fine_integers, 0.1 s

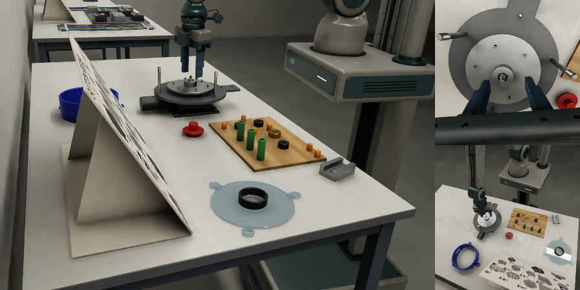R 493 -45 118, 1 -1 -100, -48 88 -1, 52. Base. Camera 724 1112 431, -24 -87 -42, -97 25 4
49344,-4487,11807,-7782,30384,-174,5240,0,0,0

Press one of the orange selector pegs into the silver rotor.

48793,-1148,13954,-7459,30466,-178,5240,2,0,1
